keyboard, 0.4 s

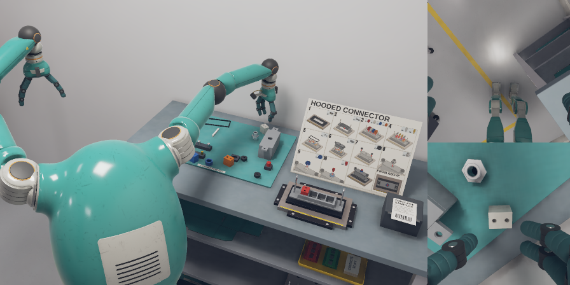R 266 930 1654, 5 100 7, -46 -4 89, 43, tips 0 -30 145, 12 30 147, -12 29 147. L -613 758 1429, 0 100 0, 89 0 46, 126, tips 0 75 145, 12 -74 147, -12 -74 147. Base. Camera 1031, 2 55 84, 100 -4 0

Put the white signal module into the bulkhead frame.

R> f10 w4 e1
